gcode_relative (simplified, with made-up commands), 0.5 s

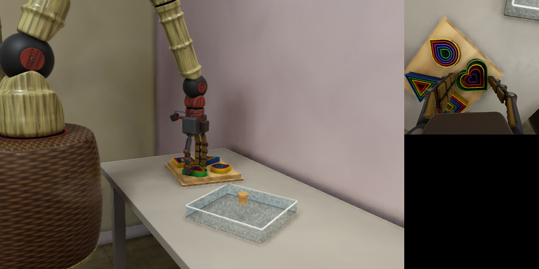R 548 40 45, 1 0 -100, -83 -55 -1, 88. Base. Camera -90 -1054 446, 51 83 -22, 86 -52 2

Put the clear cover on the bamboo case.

G91 G1 X-3.8 Y-27.5 Z43.3 A-0.2 B0.2 C3.1 S48.3
